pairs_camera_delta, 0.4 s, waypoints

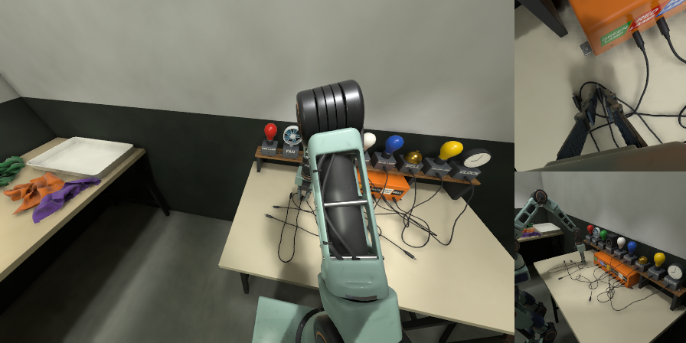R 221 121 837, 6 62 79, 92 27 -29, 19. Base. Camera 1512, 0 -73 -68

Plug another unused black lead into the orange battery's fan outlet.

position x=+0 y=+8 z=+7 rotation rx=+0.1 ry=+0.0 rz=+0.0 grip=-19 | base forward=+0 left=+0 turn_left=+0.0
